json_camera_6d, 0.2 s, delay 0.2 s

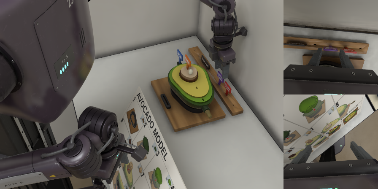R -65 211 858, 13 71 69, -31 69 -66, 110. L 297 -90 1281, 14 67 73, 31 67 -68, 49. Base. Camera 955, -5 -70 -71
{"right": {"position": [-0.065, 0.211, 0.858], "rotation": [0.943, 0.129, -0.308, -0.309, 0.689, -0.656], "gripper": 0.110}, "left": {"position": [0.297, -0.090, 1.281], "rotation": [0.941, -0.319, 0.112, 0.307, 0.667, -0.679], "gripper": 0.049}, "base": [0.000, 0.000, 0.000]}

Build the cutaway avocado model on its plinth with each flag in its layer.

{"right": {"position": [-0.065, 0.211, 0.858], "rotation": [0.943, 0.129, -0.308, -0.309, 0.689, -0.655], "gripper": 0.110}, "left": {"position": [0.299, -0.075, 1.298], "rotation": [0.941, -0.319, 0.112, 0.307, 0.668, -0.678], "gripper": 0.049}, "base": [0.000, 0.000, 0.000]}
